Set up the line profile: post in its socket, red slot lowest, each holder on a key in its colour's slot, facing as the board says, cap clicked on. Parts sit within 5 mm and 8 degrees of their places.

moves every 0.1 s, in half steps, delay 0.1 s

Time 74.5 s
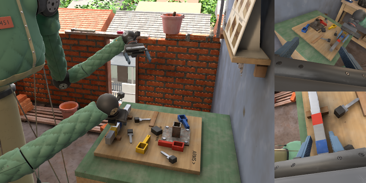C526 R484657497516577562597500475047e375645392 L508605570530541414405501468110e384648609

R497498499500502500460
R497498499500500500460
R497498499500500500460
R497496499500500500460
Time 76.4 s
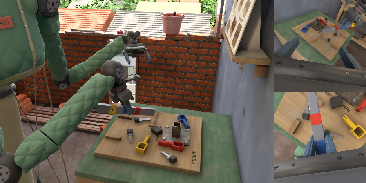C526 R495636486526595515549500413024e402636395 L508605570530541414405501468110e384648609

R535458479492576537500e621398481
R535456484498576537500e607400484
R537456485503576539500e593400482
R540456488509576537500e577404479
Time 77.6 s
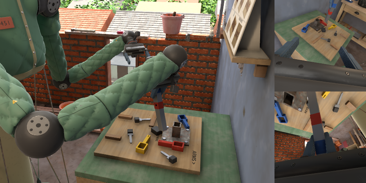C526 R525613480478587544410500456024e439592379 L508605570530541414405501468110e384648609

R577468501537574504500
R574476500536568500500
R569484497531558498500
R548500498520538495500
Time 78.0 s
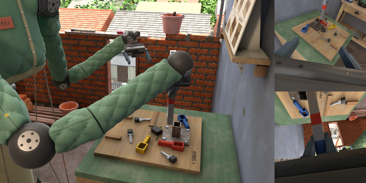C526 R541607481504572570400500507024e433601380 L508605570530541414405501468110e384648609

R525510498509522497500
R508508499
hold
hold
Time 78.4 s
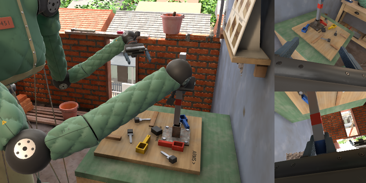C526 R548608481519565574403499526024e430607382 L508605570530541414405501468110e384648609

hold
R497498499
R497502499502500499500
R497508499
R497514499
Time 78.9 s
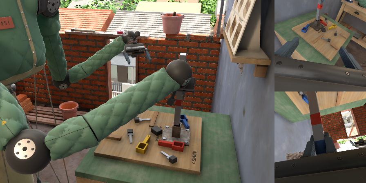C526 R548609481519565574403500526024e430607382 L508605570530541414405501468110e384648609

R497524499
R497532499
R497540499
R496540499500500500500
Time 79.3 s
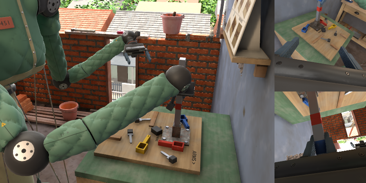C526 R548614481520564574403500526024e428609383 L508605570530541414405501468110e384648609

R496536499
R495528498
R497516497
R497508499e504506518
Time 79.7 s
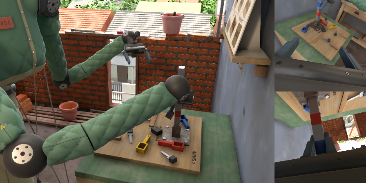C526 R548623481520564574403501526024e426612384 L508605570530541414405501468110e384648609

hold
hold
hold
R497496499
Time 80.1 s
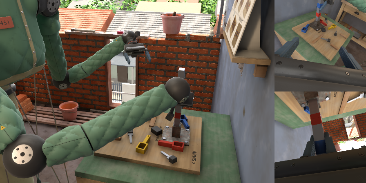C526 R548624481520564574403500526024e426613385 L508605570530541414405501468110e384648609

hold
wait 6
R497494499500500500518
R497496499
hold
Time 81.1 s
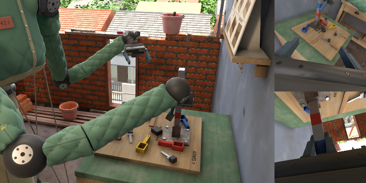C526 R548624481520564574403500526024e426613385 L508605570530541414405501468110e384648609

hold
hold
R495498493
R492496484
